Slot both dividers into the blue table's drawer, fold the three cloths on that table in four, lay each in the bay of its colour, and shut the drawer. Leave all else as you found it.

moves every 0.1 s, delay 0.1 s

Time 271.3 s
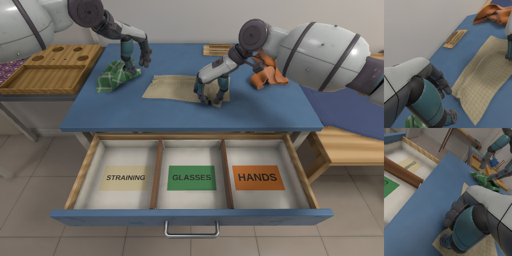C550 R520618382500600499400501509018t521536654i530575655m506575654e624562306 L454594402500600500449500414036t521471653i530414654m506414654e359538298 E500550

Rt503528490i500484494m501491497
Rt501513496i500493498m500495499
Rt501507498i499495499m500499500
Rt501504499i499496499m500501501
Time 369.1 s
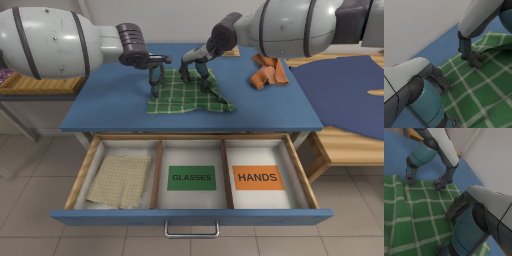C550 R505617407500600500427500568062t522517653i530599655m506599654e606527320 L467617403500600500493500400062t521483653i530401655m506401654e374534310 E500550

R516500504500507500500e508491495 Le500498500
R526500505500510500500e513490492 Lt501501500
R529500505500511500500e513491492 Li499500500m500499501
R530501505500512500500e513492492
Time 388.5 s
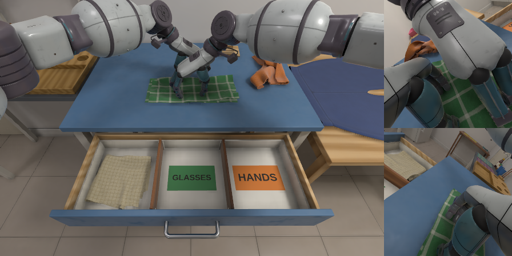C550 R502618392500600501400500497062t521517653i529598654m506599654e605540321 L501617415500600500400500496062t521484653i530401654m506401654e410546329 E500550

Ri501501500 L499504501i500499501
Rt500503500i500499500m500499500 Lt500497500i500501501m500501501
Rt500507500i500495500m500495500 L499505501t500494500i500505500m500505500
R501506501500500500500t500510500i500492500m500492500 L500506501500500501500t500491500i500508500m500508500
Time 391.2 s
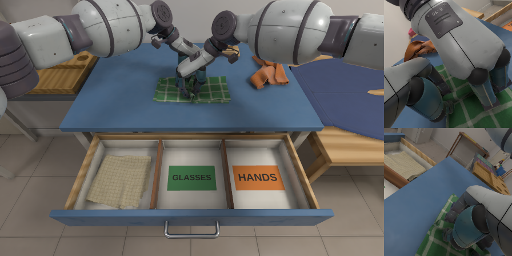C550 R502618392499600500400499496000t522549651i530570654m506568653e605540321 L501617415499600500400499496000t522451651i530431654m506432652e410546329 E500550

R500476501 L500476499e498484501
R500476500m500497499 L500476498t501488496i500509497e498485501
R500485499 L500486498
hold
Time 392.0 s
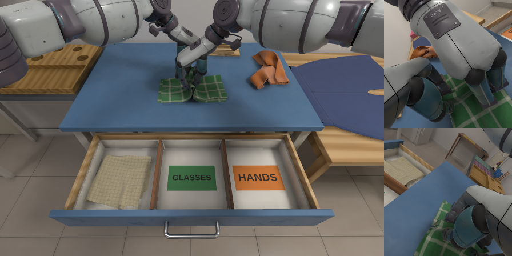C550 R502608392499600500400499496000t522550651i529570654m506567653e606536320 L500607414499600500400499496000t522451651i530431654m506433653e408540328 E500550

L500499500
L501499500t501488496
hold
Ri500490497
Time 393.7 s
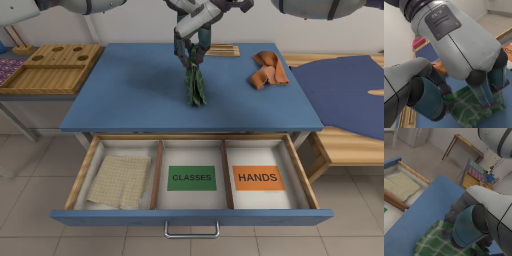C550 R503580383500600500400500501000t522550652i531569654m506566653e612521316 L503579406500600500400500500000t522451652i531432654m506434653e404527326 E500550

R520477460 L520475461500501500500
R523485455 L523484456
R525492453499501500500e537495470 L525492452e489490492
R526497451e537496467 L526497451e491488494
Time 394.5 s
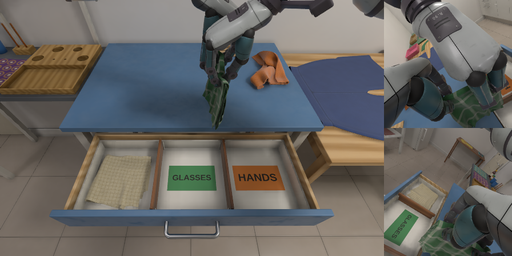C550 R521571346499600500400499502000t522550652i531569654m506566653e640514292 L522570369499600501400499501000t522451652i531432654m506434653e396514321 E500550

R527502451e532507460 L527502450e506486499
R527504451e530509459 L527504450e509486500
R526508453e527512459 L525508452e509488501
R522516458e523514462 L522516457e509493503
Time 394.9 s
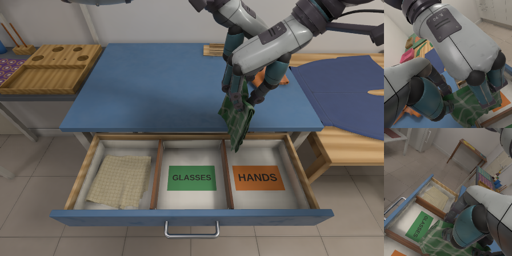C550 R532573325499600500400499502000t522550652i531569654m506566653e653517275 L532570348500600500400500502000t522451652i531432654m506434653e398508320 E500550

R516524465 L517524464e508497503
R508531474 L509532472
R498535482 L498536481
R485536490 L485537489
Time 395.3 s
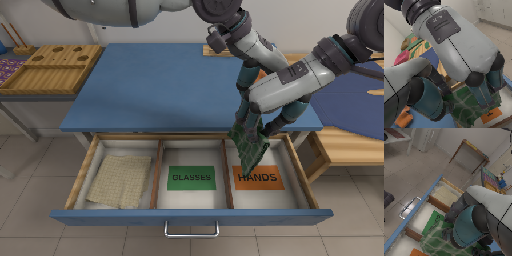C550 R537583312499600500400499502000t522550652i531569654m506565653e660523262 L537581335500600500400500502000t522451652i531432654m506434653e401506322 E500550

R473535495e489503525 L473535495500500500500e479513494
R464532499500500501500e483502535 L464533499500500501500
R459530500500500503500e479502539 L459531500500500503500
R457531500500500504500 L458531500500500504500
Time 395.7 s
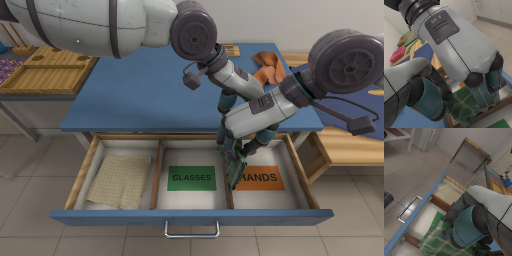C550 R526597310499600499400499502000t522550652i531569654m506565653e657525270 L526595333499600500400499502000t522451652i531432654m506434653e394511319 E500550

R458533500501500506500 L459533500500500505500
R460538500501500507500e477518534 L462538500499500506500e480515491
R464542500501500508500e478522530 L465542500499500507500e486512495
R466545501501500508500e479527527 L467544501500500508500e493511496
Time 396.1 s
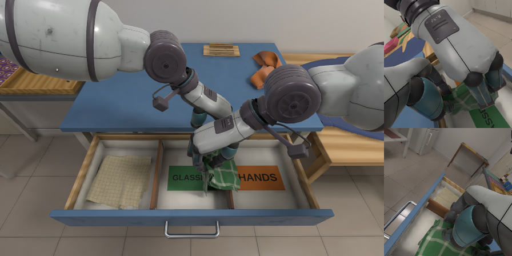C550 R509611310492600499400492502000t522550652i531569654m506565653e647530287 L510609333492600500400492502000t522451652i531432654m506434653e383518315 E500550

R468546501501500508500e479533524 L468546500500500508500e494512499
R468546501500500509500e479537521 L469546500500500508500e495513498
R469545500500500508500e481540517 L471544500501500507500e495514500
R473539500501500507500e483538512 L474538500501500507500e496512501
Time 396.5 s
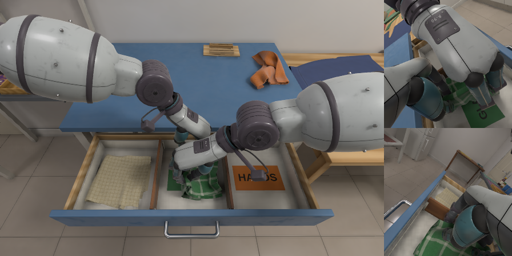C550 R496630310481598499402481502000t522550652i531569654m506565653e637542297 L496628333481598500402481501000t522451652i531432654m506434653e380523314 E500550

R478531500501500506500e486532508 L479531500500500506500e498509501
R484523501501500505500e490524505 L485522500500500504500e500506500
R489516501e495519502 L490515500
R495508501501501502500e498510500 L495507500
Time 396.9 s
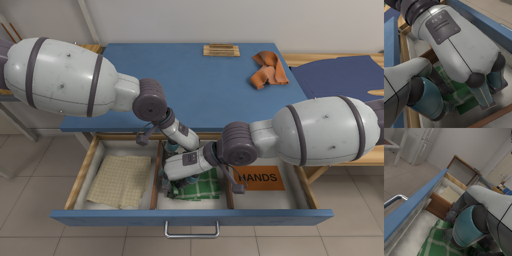C550 R487642310475597499403475501000t522550652i531569654m506565653e631555302 L488640333475597500403475501000t522451652i531432654m506434653e379528314 E500550

Re500503499 L498502500500500501500
hold
R500500501500500500500 L501500500
hold
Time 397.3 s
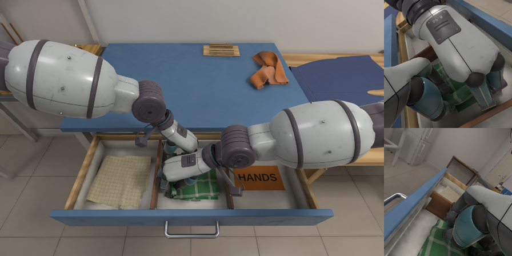C550 R487643310474597500404474502000t522550652i531569654m506565653e630557302 L487641333474597500403474501000t522451652i531432654m506434653e379528314 E500550

hold
R500500500
R500500500501500500500
Rt501512496i499490497m500498500 Lt501487496i499509497
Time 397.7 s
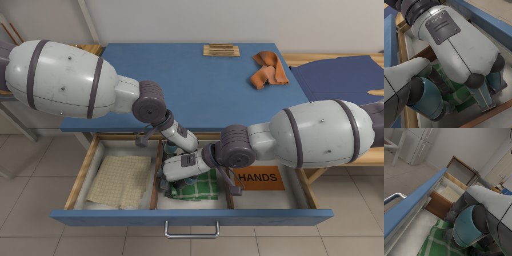C550 R487643311474597500403474502000t522550652i531569654m506565653e630557302 L487641333474597500403474501000t522451652i531432654m506434653e379528314 E500550

Rt500502499i499498499m500505501 Lt500497498i499501498m500496500
Rt499489501i499508500m500514501 Lt500510501i499491500m500487501
Rt499484501i500513500m500516501 Lt500516501i500486500m500484501
Rt499484502i500513501m500512501 Lt500516502i500486501m500488501
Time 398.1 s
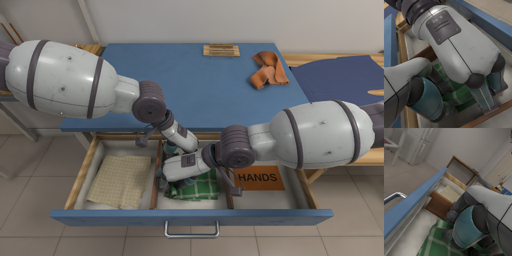C550 R486643311474597501403474502009t522544652i530573654m506574654e630557302 L487641333474597500403474501009t522455652i530427654m506426654e379528314 E500550

Rt500491501m500508501 Lt500509501i500493501
Ri500502500m500506501 Lt500503500
Rm500506501
Rm500506501
Rt500497500m500506501
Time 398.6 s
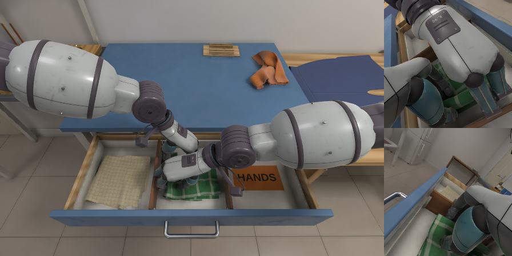C550 R487643311474596501404474502028t521534653i530583655m506581654e630557302 L487641333474597500403474501030t522467653i530417655m506417654e379528314 E500550

Rm500507501
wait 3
Rm500507502
hold
L499500501
R498500499m500507501
hold
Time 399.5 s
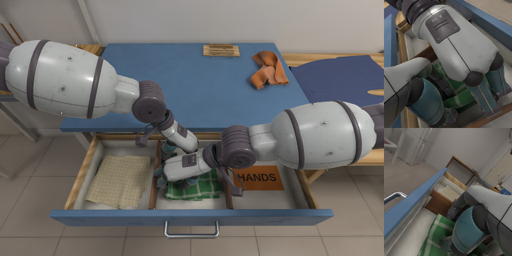C550 R487643311473596501404473502030t521533653i530583655m506583655e631558302 L487641333474597500403474501030t522467653i530417655m506417654e379528314 E500550

hold
R498486499t500498501 L499486500
R498471499 L499471500
R498458500e503473502 L500459500e493477492
R499456499t500501500m500502501e503470502 L500456499e494475492
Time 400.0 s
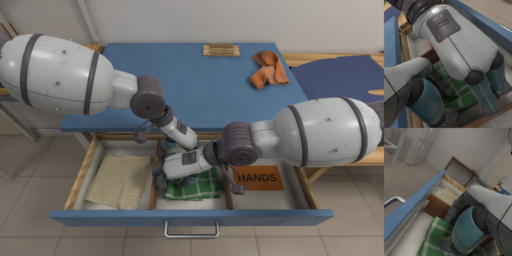C550 R487637310473596501404473502034t521531654i530583655m506587655e632555301 L487635333474597500403474501030t522467653i530417655m506417654e377526312 E500550

R500454500m500496499e504469500 L501454500e494475491
R501454500t500502499m500494499e505471498 L500454501e494478491
R505454505499501499500e508470494 L502454504500499500500e495478490
R512457509499503499500e513472488 L504457507500498500500e498481493
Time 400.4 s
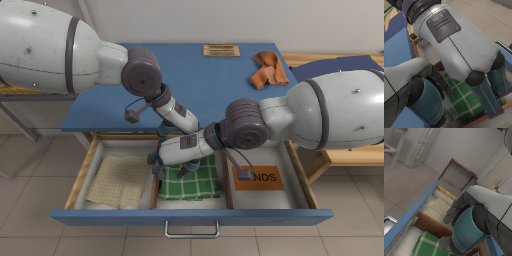C550 R487619311474596501404474502032t521532653i530583655m506586655e634543301 L487617333474597500403474501030t522467653i530417655m506417654e375516309 E500550

R523464518499506499500e520477480 L507465514500495499500e503485498
R533473525499508499500e526484473 L511475521500493499500e507489503
R539482531498510498500e527490470 L513484526501492498500e510491505
R542487533498511498500e524493470 L514489527501491498500
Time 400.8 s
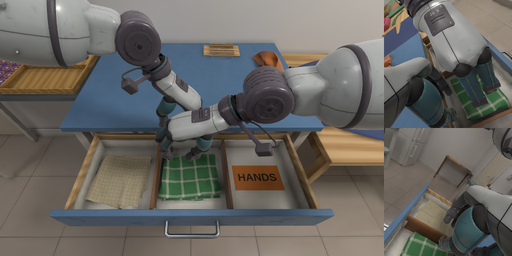C550 R495604317475597502404475509030t521533653i530583655m506584655e641533294 L490602339476597499403476495030t522467653i530417655m506417654e375509307 E500550

R543489534498511497500 L513491528501491498500
R542489533499511497500 L513491527502491498500
R542489534499511497500 L513490527502491497500
R542490534499511497500e515495476 L513491527502491497500e511494506
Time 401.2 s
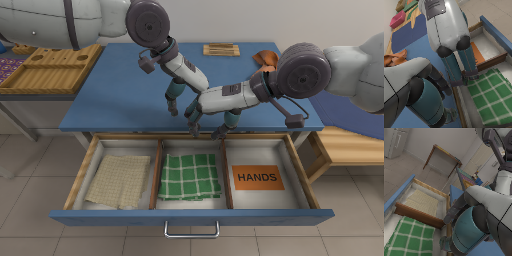C550 R513598330478598503406478524030t521533653i530583655m506583654e651531281 L495597349479598498404478483030t522467653i530417655m506417654e380507310 E500550

R543489534499511497500e512494479 L513491527502491498500
R542489534499511497500e511495481 L513491527502491498500
R542490533498512498500e510496483 L515492527502491498500
R542491534499512498500e508496486 L515493528502491497500
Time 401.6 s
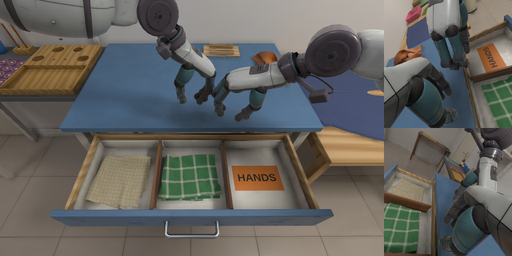C550 R530595344482598504410482539030t521533653i530583655m506583654e656530272 L501595360482598497406482470030t522467653i530417655m506417654e386505313 E500550

R541491535499512497500 L516494528502491497500
R541491537499512497500 L518493529502491497500
R540493537499512497500 L520497529502491498500
R540494538499512497500e500495498 L522498530502490498500e525495511
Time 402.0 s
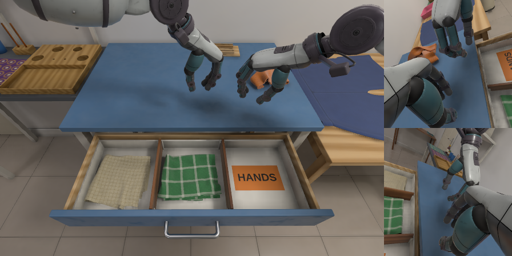C550 R548591358486599504417486554030t521533653i530583655m506583654e659529267 L508591372486599497410486458030t522467653i530417655m506417654e392504317 E500550

R540494538499512497500e499493501 L523499530502490497500e526496511
R539494538499513497500 L524498530502490497500e527497511
R538495538499513497500 L524500530502490497500e528499511
R538495539499513496500 L525499531502490497500
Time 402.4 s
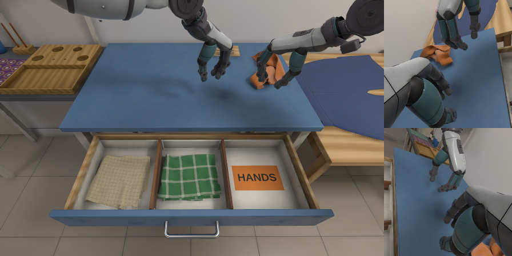C550 R565589373490599504427490568030t521533653i530583655m506583654e659527267 L517590384490599496417490445030t522467653i530417655m506417654e403504322 E500550

R539496539499513496500 L525500531503490498500
R539495539499513497500 L525499531503489498500
R538495538499513497500e492493512 L525499530502489497500e531501509
R538495538499512497500e491492514 L524499530502490497500e532500508
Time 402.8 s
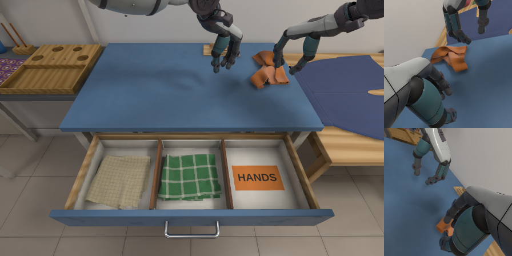C550 R581586388494600502441495580030t521533653i530583655m506583654e657526270 L528590396494600497426494434030t522467653i530417655m506417654e416504326 E500550

R538495539499512496500e490494515 L524500531503490497500
R538496538499512496500e488494518 L524500530503490498500
R533497534500512497500e489494516 L522501526502491498500
R527496528500510498500 L518500522502493498500
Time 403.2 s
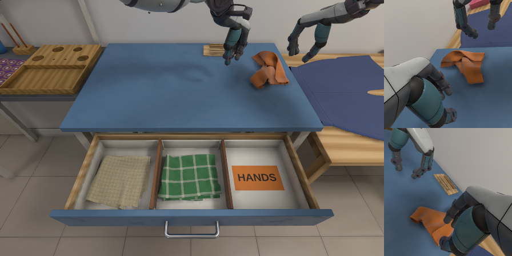C550 R598585403498600500455499589030t521533653i530583655m506583654e653523277 L538589409498600498436498423030t522467653i530417655m506417654e429506329 E500550

R516497516 L510500513502496499500
hold
R499500500501500498500
hold
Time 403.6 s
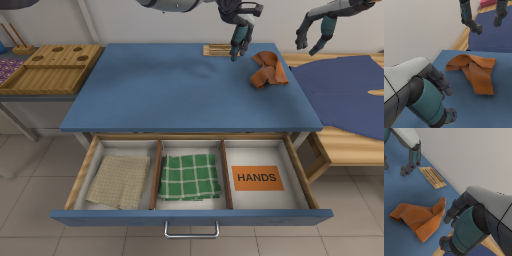C550 R606584411499600499463500593030t521533653i530583655m506583654e650522281 L543590415500600500441499419030t522467653i530417655m506417654e436507330 E500550

hold
hold
hold
hold
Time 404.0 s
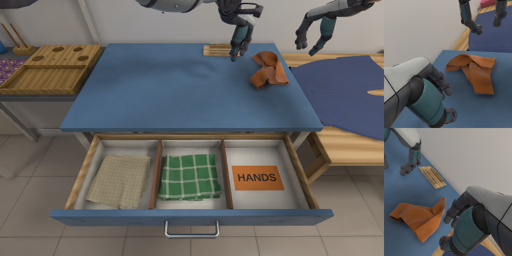C550 R605584411501600500463500593030t521533653i530583655m506583654e650522281 L543590415500600500441500419030t522467653i530417655m506417654e436507330 E500550

R500500500 L501500500
hold
R500501501
hold
hold
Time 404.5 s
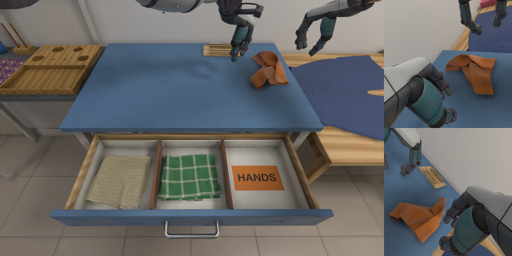C550 R606584411501600500463500593030t521533653i530583655m506583654e650522281 L544590415500600500441500419030t522467653i530417655m506417654e436507330 E500550

R495511504500504500500t500495500i500504500m500504500 L513507498t500503500i500497500m500497500
R489524509500507501500t500492500i500508500m500508500 L527514495500501500500t500506500i500494500m500493500
R484537515500510501500t500489500i500510500m500510500e488505518 L542523493500502500500t500509500i500491500m500490500e534515505
R484542518500511500500t500491500i500509500m500509500e485505520 L546527494500502500500m500493500e539516504
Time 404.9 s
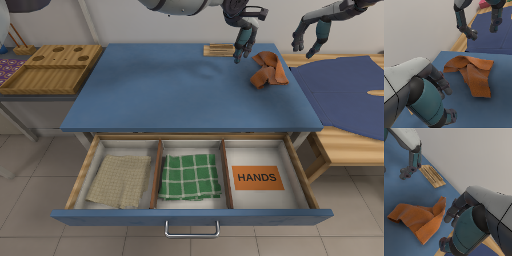C550 R604589413500600500468500595038t521529653i530587655m506587655e649524283 L549592414500600500440500420036t522470653i530414655m506414654e441509332 E500550

R483543517500511500500e485507520 L544530492500502500500e538518503
R485543513501509500500e486510518 L536530493500502499500e533520503
R490540508501506500500e490512513 L522531495
R496536503e494511508 L509532498
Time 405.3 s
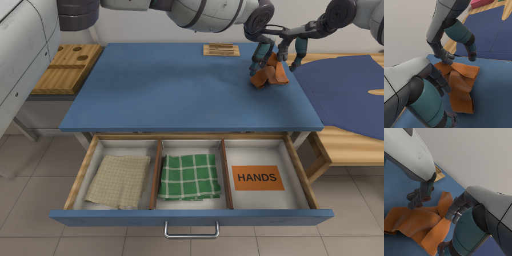C550 R597605419500600499482501598055t521520653i530596655m506596655e642526291 L566603411500600499438499421049t522477653i530407655m506407654e455516332 E500550

R499528500 L501527500501500500500e503517502
R500518500 L500518500e499515502
R501512499 L500511499e497511501
Le499508501
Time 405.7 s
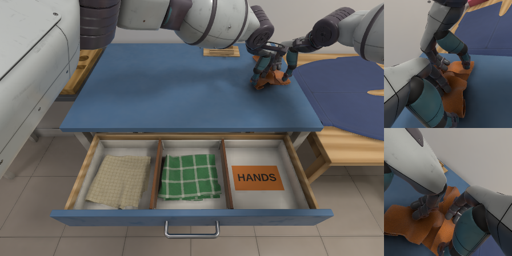C550 R596615421499600501484499599055t521520653i530595654m506596654e641529294 L568613411501600500438501422049t522477653i530407655m506408654e458523334 E500550

hold
R501511501 Li501500500m500499501
Ri500502501 L500508501
Rt500501501i500501501m500500501 Lt500498500i501501500m500500501
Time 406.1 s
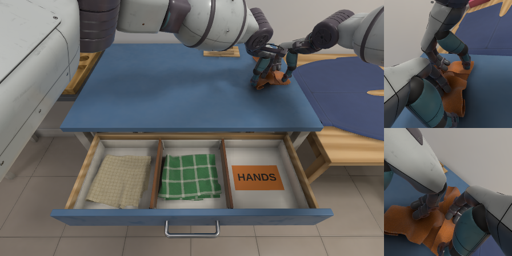C550 R596616421499600502484498599055t521520653i530595654m506596654e641530294 L568613411501600501438502422049t522477653i530407655m506408654e458524334 E500550

R502508500t500505500i500497500m500496500 L500507501t500495500i500505500m500504500
R502506500499500500500t500508500i500493500m500492500 L500505500499500501500t500492500i500508500m500507500
Rt500511500i500490500m500490500 L500505500t500490500i500511500m500510500
R501506500t500511500i500489500m500489500 Lt500490500i500513500m500511500
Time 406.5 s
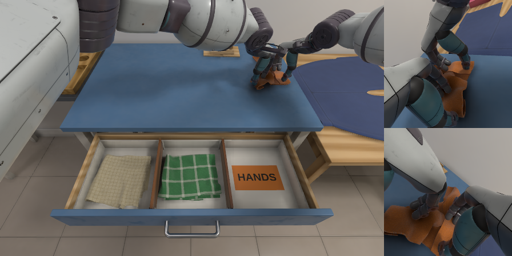C550 R596616421499600503484497599048t521524653i530593654m506592654e642530293 L568613411502600502438502422042t522472653i530410655m506411654e458524334 E500550

R500504500498500499500t500510500i500489500m500489500 Lt500490500i500503500m500512500
Rt500510500i500489500m500489500 Lt500493498i500507498m500503499
Rt500503500i500496500m500495500 Lt502480494i500517495m500507497
Rt500503500i500496500m500496500 Lt503470488i499525492m501511495
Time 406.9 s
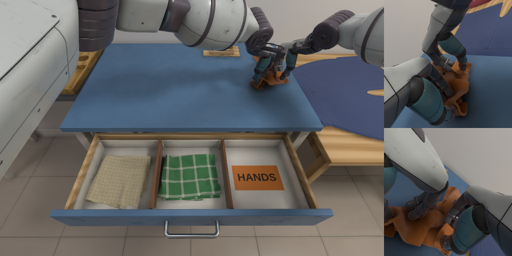C550 R596616420499600502484498599021t521537653i529579655m506578655e642530293 L568613411502600502438502422021t522461653i530418654m506421655e457524334 E500550

Rt500503499m500498499
Rt502516495i500490497m500494498 Lt503479491i500515495m500507498
Rt503527490i500483494m500490496 Lt503479491
Rt502522492m500492497 Li500516494m500506498
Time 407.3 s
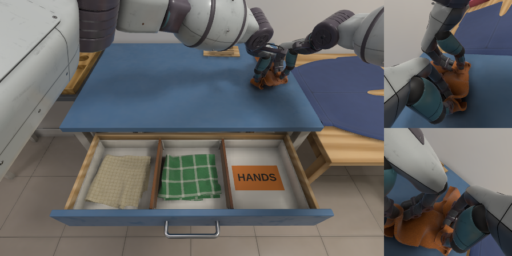C550 R596616420499600502484498599010t522544652i529573654m506574654e642530293 L568614411501600501438501422001t522450650i529428652m506428651e458524334 E500550

R501502501t502515495i500490497m500496499 Lt502481492i499515495m500505499
Rt501511497i500492498m500498500 Lt501485495i499512496m500503500
Rt501508498i500494498m500499500 Lt501489497i500510498m500501501
Rt500504499i500496499m500499500 Lt501493498i500507498
Rt500502500i499497500m500500501 Lt500497500i500505499m500500501
Rt500501500i499498500 Lt500497500
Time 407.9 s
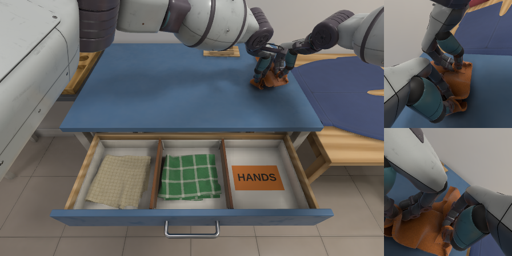C550 R596617420499600501484498599003t522547652i530570654m506569653e641530293 L568613411501600501438501422002t522452651i530429653m506431653e458524334 E500550

Rt500507498i500495498m500498500 Lt501491498i500507498m500501500
Rt501514495i500490496m500496498 Lt501487496i500510497m501503499
Rt501515495 L500502500
R501501500 L500501500
R501500500 L500501500t501487495m500503499
L500501500
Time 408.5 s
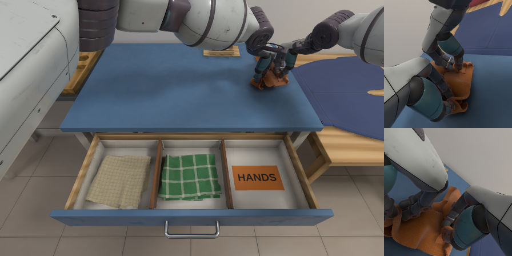C550 R596616420499600501484499599001t522548652i530569653m506568653e641530293 L568613411501600501438501422001t522452652i530430654m506431653e458524333 E500550

R500494500 L500495500
R499485500 L501485500
R498477500 L501478500e498487498
R498475499 L501475500i499510497e499485498
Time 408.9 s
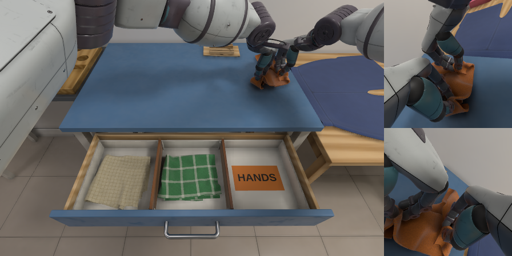C550 R596612420499600501484499599000t522548652i530569653m506568653e642528292 L568608410501600501438501422000t522451652i530430654m506433653e457522333 E500550

R499481499 L501482500
R500493499 L501493500
Li500510496
hold
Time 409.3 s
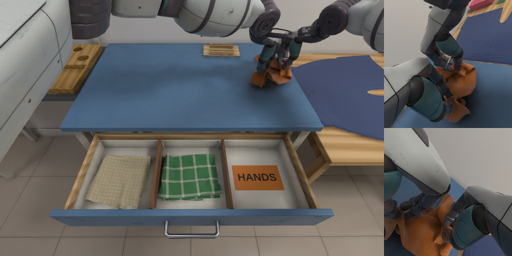C550 R596606420499600501484499599000t522548652i530569653m506568653e642526292 L569603411501600501438501422000t522452652i529430654m506433652e457518333 E500550

hold
Lt501487496
hold
R499498499 L498498499
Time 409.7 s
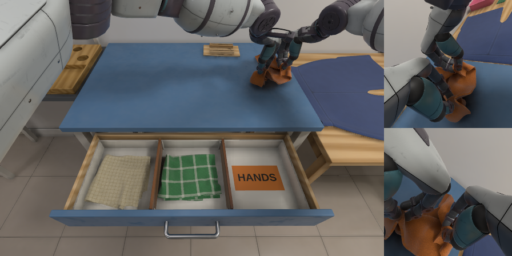C550 R596606420499600501484499599000t522548652i530569653m506568653e642526291 L569603411501600501438501422000t522451652i530430654m506433652e457519333 E500550

R494491497500502500500 L492492498500501500500m500502499
R487481494500505500500 L483482496t501487495i500511496
R478467489500507500500 L472470493500501499500e468477497
R472459486500508500500 L465462490500501499500e460471494
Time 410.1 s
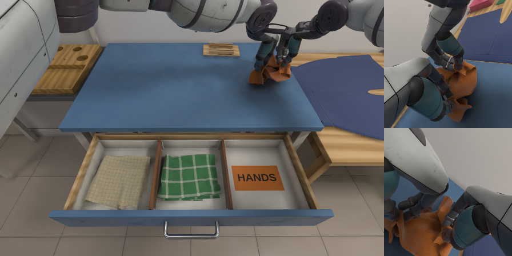C550 R592601418499600501488499599000t522548652i530569653m506568653e642524290 L564599409500600501437501422000t522451652i530430654m506434652e453516332 E500550

R470455484500509499500 L462459489500502500500m500501500e458471492
R470457484500510499500 L462460488e459475491
R470459485499510500500e492476502 L462462489e458478489
R469461485499510500500e490476503 L460464490499502500500e458480488
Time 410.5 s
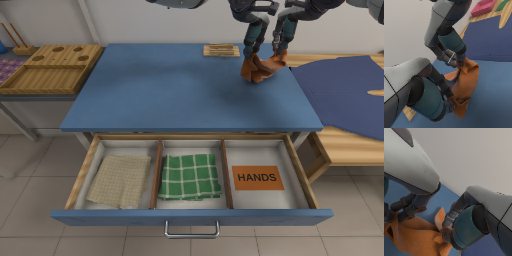C550 R580584412500600502502498600000t522548652i530569653m506568653e642515290 L549582405501600502436502423000t522451652i530430654m506435652e436504330 E500550

R467462485499510500500e488475505 L459464489e458481486
R466464483499511500500e486476506 L457466488498502501500e458485485
R465466483499511500500e483476508 L456467487498502501500e458486483
R465468482499511499500e481476509 L455470488e457489482
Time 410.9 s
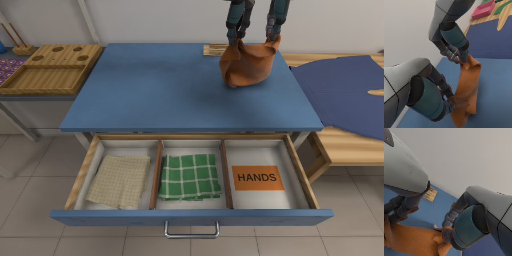C550 R567568406499600501517499599000t521548652i530569653m506568653e638506291 L532568401501600501434502425000t522451652i531430654m506435652e419496324 E500550

R463472482499511499500e479477511 L453472488499502500500e456491480
R462474482500512500500e476476512 L452473487e457493479
R461477481499512500500e474477512 L451476486499502501500e457496478
R460478480499512500500e471477513 L451477486499502501500e458498477
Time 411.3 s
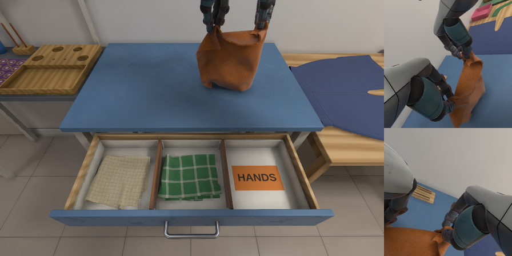C550 R552557399499600501532499595000t521548652i530569653m505568653e630496295 L513557396501600501432502426000t522451652i531430654m506435652e401492316 E500550

R460479481499512499500e469477514 L450478487499502500500e460500476
R461480481499513499500e467478513 L450479487499502500500e460501475
R460480481499513500500e468488517 L449479487499502501500e462502474
R462481481499512500500e470495518 L451480487499502501500e465503474
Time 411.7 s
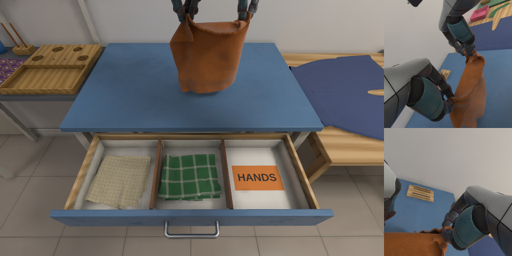C550 R535548391499600501549500587000t521548652i530569653m505568653e618487300 L493548390501600501430502428000t522450652i531429654m506435652e383492306 E500550

R470485485499509500500 L461483489e473503479
R479490490499507499500 L472489493e482502485
R490495495 L485494497499501501500
hold
